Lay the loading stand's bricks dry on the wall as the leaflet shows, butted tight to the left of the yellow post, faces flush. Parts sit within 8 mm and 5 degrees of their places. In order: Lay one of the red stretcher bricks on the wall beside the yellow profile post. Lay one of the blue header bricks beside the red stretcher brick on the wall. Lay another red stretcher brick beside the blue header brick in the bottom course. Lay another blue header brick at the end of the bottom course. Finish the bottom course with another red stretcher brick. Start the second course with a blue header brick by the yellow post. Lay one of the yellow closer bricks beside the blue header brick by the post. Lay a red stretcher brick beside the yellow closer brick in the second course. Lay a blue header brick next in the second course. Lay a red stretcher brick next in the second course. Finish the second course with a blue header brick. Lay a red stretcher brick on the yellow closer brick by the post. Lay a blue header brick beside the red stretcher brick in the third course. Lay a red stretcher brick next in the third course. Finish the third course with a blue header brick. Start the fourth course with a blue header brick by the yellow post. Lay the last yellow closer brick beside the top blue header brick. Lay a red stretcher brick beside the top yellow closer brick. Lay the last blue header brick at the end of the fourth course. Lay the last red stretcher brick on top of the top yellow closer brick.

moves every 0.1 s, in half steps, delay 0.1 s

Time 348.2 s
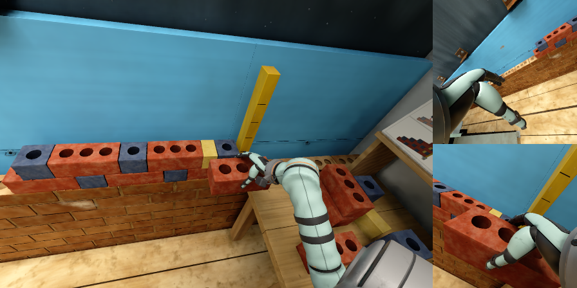C544 R537618346459591509486484598081t511495604i517591602m502588606e586621260 L380531199500600500559500419081t513510603i518411604m503410605e417528123 E463532

R421456554
R433458561e443496591
R447462569e446490583
R466470576e462482576
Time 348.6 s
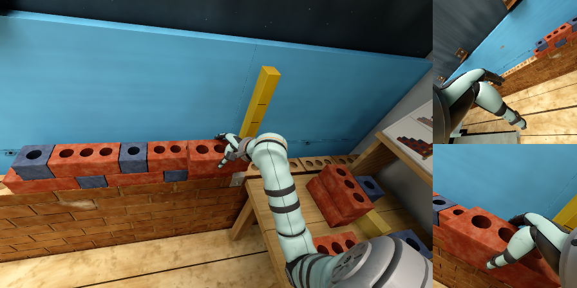C544 R519612359459591509485483597081t511495604i517591602m503588606e574622279 L380532199500600500559500419081t513510603i518411604m503410605e417528123 E463532

R484478579e475478567
R500486570504500500500e487480551
R509494554e494484532
R512498533e499492518
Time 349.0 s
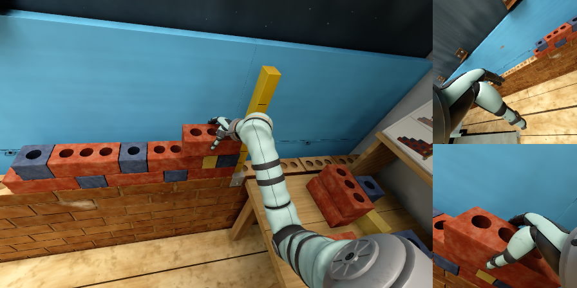C544 R515612375459591509485483597081t511495604i517591602m503588606e567617293 L380531199500600500559500419081t513510603i518411604m503410605e418528123 E463532

R513498517e500496508
R510498507e502498502
R506494500e502498500
Re500500502
